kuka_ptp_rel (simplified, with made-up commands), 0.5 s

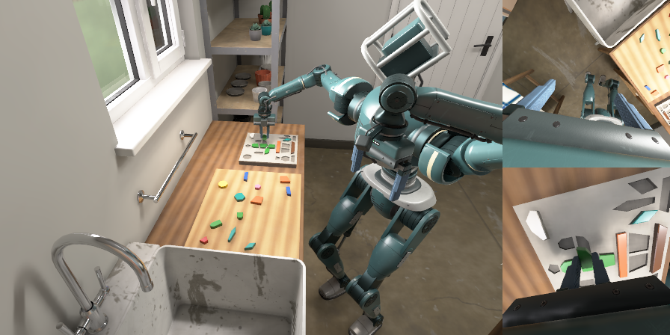R joints 91 114 -113 91 -91 69 101, 191 -646 77, -1 0 -100, -83 55 1, 22. L joints 149 48 -118 102 -50 101 -132, 381 239 451, 0 0 -100, 0 -100 0, 110. Torso joints 400. Base. Camera 867 614 887, -35 -74 -58, -90 44 -3

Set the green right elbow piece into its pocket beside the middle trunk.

R: PTP_REL {A1 -0.14, A2 -1.01, A3 -1.60, A4 -2.48, A5 0.86, A6 -1.52, A7 -0.35}
R: GRIP(0.0)
